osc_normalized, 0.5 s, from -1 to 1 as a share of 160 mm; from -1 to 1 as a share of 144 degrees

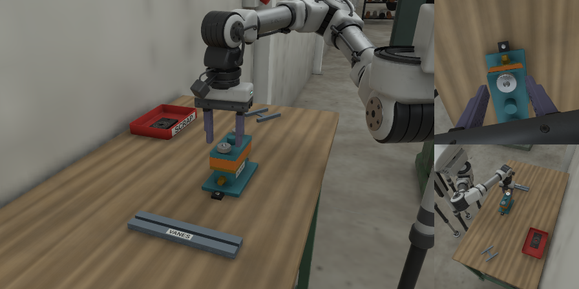R 571 37 1004, 0 0 -100, 100 7 0, 54. Base. Camera 321 667 1316, 35 -83 -43, -92 -38 -2

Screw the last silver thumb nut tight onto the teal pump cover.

[-0.373, -0.182, 0.398, 0.000, 0.000, 0.000, -0.45, 0.000, 0.000, 0.000]
